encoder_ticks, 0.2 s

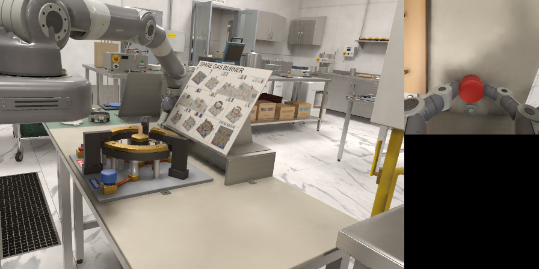R joints -39 81 10 38 -32 71 19, 624 510 25, 3 1 -100, 99 15 3, 35, tips 0 -31 175, 30 119 162, 0 28 177, -30 117 164. Torso joints 845. Base. Camera 36 -740 405, 49 83 -27, 87 -49 8
1603,2967,2162,2481,1684,2853,2261,35,0,-31,175,30,119,162,0,28,177,-30,117,164,845,0,0,2048

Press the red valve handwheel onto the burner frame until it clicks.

1602,2965,2162,2483,1684,2854,2261,20,0,0,163,30,111,168,0,-16,155,-30,110,169,845,0,0,2048
